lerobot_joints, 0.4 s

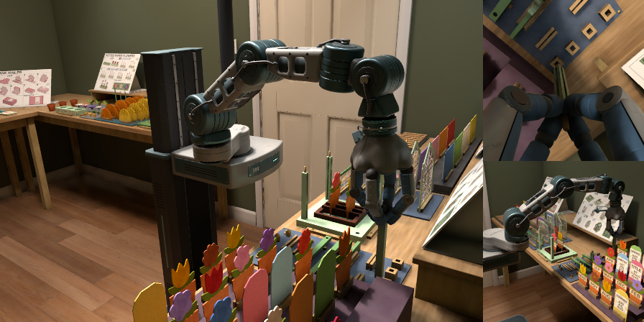R joints 67 -54 49 51 -5 74 -9, 649 -265 192, 11 0 -99, 99 0 11, 7, tips 0 -12 156, 14 0 157, 0 13 157, -12 0 157. Torso joints 593. Base. Camera 868 -980 552, -58 75 -32, 80 60 -4
{"j1.pos": 67.4, "j2.pos": -54.1, "j3.pos": 48.8, "j4.pos": 50.8, "j5.pos": -4.7, "j6.pos": 74.3, "j7.pos": -8.9, "grip.pos": 4, "thumb_x.pos": 0.0, "thumb_y.pos": -12.3, "thumb_z.pos": 155.8, "index_x.pos": 13.5, "index_y.pos": 0.0, "index_z.pos": 156.9, "middle_x.pos": 0.0, "middle_y.pos": 13.5, "middle_z.pos": 157.3, "ring_x.pos": -12.3, "ring_y.pos": 0.0, "ring_z.pos": 157.0, "t1.pos": 593.1, "forward.pos": 0.0, "left.pos": 0.0, "turn_left.pos": 0.0}

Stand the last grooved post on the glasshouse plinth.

{"j1.pos": 74.8, "j2.pos": -70.0, "j3.pos": 39.1, "j4.pos": 61.1, "j5.pos": -1.6, "j6.pos": 74.1, "j7.pos": -3.5, "grip.pos": 0, "thumb_x.pos": 0.0, "thumb_y.pos": 12.5, "thumb_z.pos": 138.1, "index_x.pos": -25.6, "index_y.pos": 0.0, "index_z.pos": 125.4, "middle_x.pos": 0.0, "middle_y.pos": -25.8, "middle_z.pos": 124.8, "ring_x.pos": 27.9, "ring_y.pos": 0.0, "ring_z.pos": 124.4, "t1.pos": 592.4, "forward.pos": 0.0, "left.pos": 0.0, "turn_left.pos": 0.0}
